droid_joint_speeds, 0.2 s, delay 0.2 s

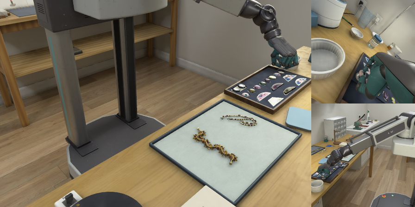R joints -43 69 142 -37 -45 64, 591 415 778, 4 0 -100, 100 0 4, 0, tips 18 33 104, 18 63 105, 7 32 70, -8 28 64, -17 31 56. Torso joints 697. Base. Camera 973 -639 1234, -62 57 -53, 67 74 0

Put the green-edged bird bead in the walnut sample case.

[0.00, -0.01, 0.000, -0.01, 0.01, 0.01, 1.00, 0.000, 0.000, 0.000, 0.000, 0.000, 0.000, 0.000, 0.000, 0.000, 0.000, 0.000, 0.000, 0.000, 0.000, 0.000, 0.000, 0.000, 0.000, 0.00]
